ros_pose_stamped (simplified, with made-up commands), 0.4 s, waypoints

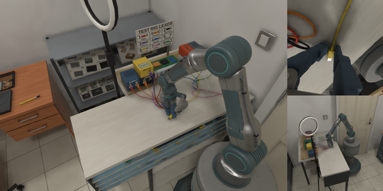R 414 73 13, -24 -7 -97, -90 -35 25, 20. Base. Camera -95 472 873, 63 -27 -73, -45 -89 -6
pose: {position: {x: 0.4141, y: 0.0728, z: 0.0128}, orientation: {x: 0.817, y: -0.562, z: -0.081, w: 0.100}}
gripper: {position: 0.0204}
base: {forward: 0.0000, left: 0.0000, turn_left: 0.000}

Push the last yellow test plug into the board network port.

pose: {position: {x: 0.4123, y: 0.0721, z: 0.0097}, orientation: {x: 0.815, y: -0.563, z: -0.085, w: 0.105}}
gripper: {position: 0.0003}
